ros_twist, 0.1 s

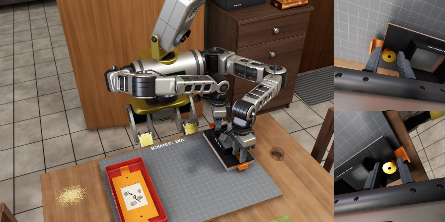R 311 120 58, 0 0 -100, -95 30 0, 36. L 491 125 59, 0 1 -100, -100 -8 0, 37. Base. Camera 1303 -369 968, -77 22 -60, 31 95 -5

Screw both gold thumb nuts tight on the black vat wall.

right_twist: {linear: {x: 0.000, y: 0.000, z: 0.000}, angular: {x: 0.00, y: -0.01, z: 2.03}}
right_gripper: {position: 0.036}
left_twist: {linear: {x: 0.000, y: 0.000, z: 0.000}, angular: {x: 0.01, y: 0.00, z: 2.03}}
left_gripper: {position: 0.037}
cmd_vel: {linear: {x: 0.000, y: 0.000}, angular: {z: 0.00}}
